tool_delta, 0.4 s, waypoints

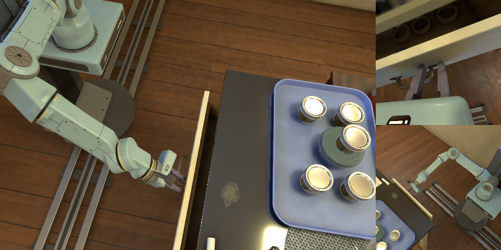R 15 838 226, 76 59 -27, -34 1 -94, 25. Camera 922, 5 89 46, 100 -5 0

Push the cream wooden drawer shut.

R539487555506505495501
